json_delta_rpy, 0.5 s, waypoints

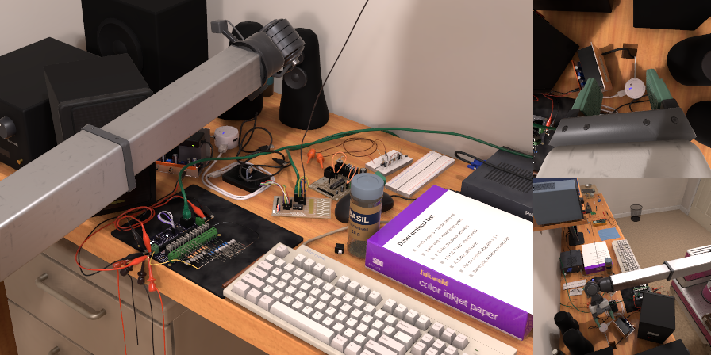R 118 -1153 870, 67 18 -72, 26 -96 0, 69. Camera -924 -2 1661, 53 -66 -53, -78 -63 1

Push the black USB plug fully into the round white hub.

{"arm": {"position": {"x": 5.6, "y": -33.9, "z": -26.9}, "rotation": {"roll": 0.3, "pitch": -1.1, "yaw": 0.0}}}
